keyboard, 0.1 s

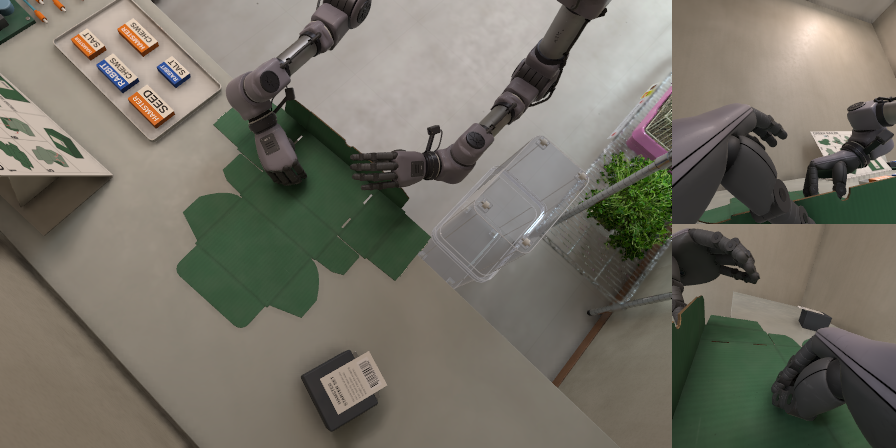R 60 1090 464, 46 87 -19, 23 -32 -92, 0, tips 15 41 124, 21 51 125, 5 50 125, -11 49 119, -29 52 109. L 191 1002 464, -92 38 10, 38 81 44, 96, tips 15 11 123, 25 -100 125, 5 -100 125, -16 -100 122, -39 -98 105. Base. Camera 1961, 13 95 30, 99 -13 0

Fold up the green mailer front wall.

L> a9 f5 s11 i2 l1 x12
